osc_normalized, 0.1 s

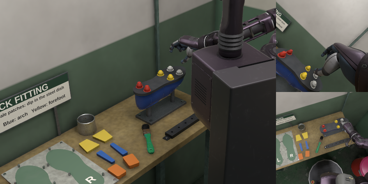R 483 -51 261, 47 31 -82, 68 46 57, 31, tips 12 10 104, 13 68 105, 5 37 62, -8 34 55, -18 33 50. Base. Camera -838 569 959, 82 -28 -50, -35 -93 -5

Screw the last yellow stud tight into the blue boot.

done
